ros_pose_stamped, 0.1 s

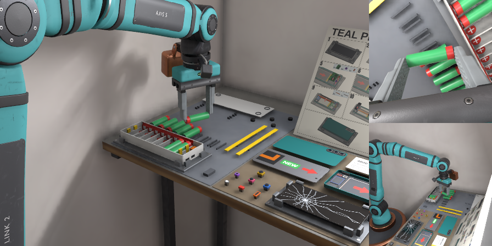R 652 -287 885, 0 0 -100, -55 83 0, 64. Camera -405 -367 1337, 90 10 -41, 10 -100 -2
pose: {position: {x: 0.6516, y: -0.2866, z: 0.8846}, orientation: {x: -0.289, y: 0.957, z: 0.000, w: 0.001}}
gripper: {position: 0.0639}

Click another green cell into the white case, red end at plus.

pose: {position: {x: 0.6387, y: -0.2721, z: 0.8862}, orientation: {x: -0.014, y: 1.000, z: 0.000, w: 0.001}}
gripper: {position: 0.0553}
